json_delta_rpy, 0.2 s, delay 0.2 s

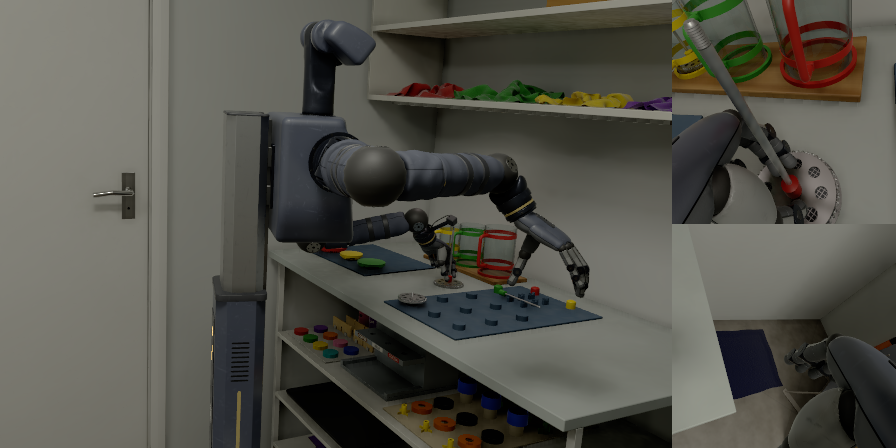R 399 -440 241, 0 0 -100, 87 -50 0, 96, tips 15 -12 123, 21 106 124, 4 106 125, -13 107 122, -28 104 102. L 562 395 29, 27 -22 -94, -63 -77 0, 30, tips 15 -24 124, 23 -69 125, 6 -69 125, -10 -41 63, -22 -40 57. Base. Camera -263 -1557 565, 23 96 -19, 97 -22 5

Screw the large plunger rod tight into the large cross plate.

{"left": {"position": {"x": -0.3, "y": -1.2, "z": 0.3}, "rotation": {"roll": 0.3, "pitch": -0.2, "yaw": 14.7}, "ring": {"ring_x": 0.0, "ring_y": 0.0, "ring_z": 1.2}}}
